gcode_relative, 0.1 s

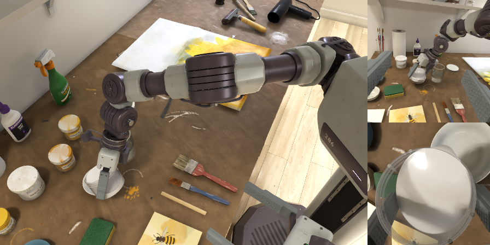R 701 -199 83, 37 27 -89, -31 -87 -40, 90. L 469 86 367, 54 -84 -7, -84 -53 -14, 104. Camera 603 243 832, -19 -61 -77, -95 30 -1

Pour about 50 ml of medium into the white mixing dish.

T1 G91 G1 X-0.4 Y0.9 Z0.0 A0.0 B0.0 C0.0 S86.0
